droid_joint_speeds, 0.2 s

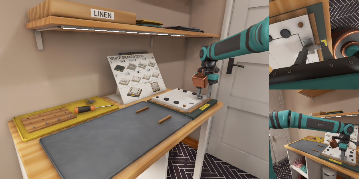R joints 11 0 103 0 77 -134, 645 -113 70, 0 0 -100, -83 -55 0, 41. Base. Camera -92 430 352, 94 -18 -30, -19 -98 1

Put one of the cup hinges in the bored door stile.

[0.00, -0.01, 0.01, 0.00, 0.00, 0.00, 0.72, 0.000, 0.000, 0.00]
